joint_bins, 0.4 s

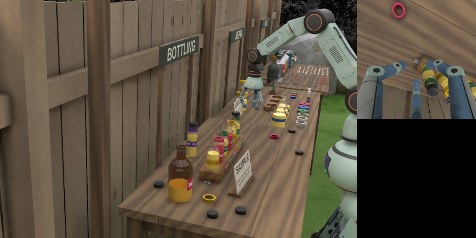R joints 22 27 96 3 52 -107, 474 -193 193, 0 1 -100, 13 99 1, 48, tips 0 -32 146, 28 16 146, -27 16 146. Torso joints 307. Base. Camera 153 1870 743, 31 -90 -30, -94 -34 4

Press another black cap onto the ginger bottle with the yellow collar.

161 134 145 132 106 92 91 128 128 128 128 128 128 127 128 129 128 128 128 128
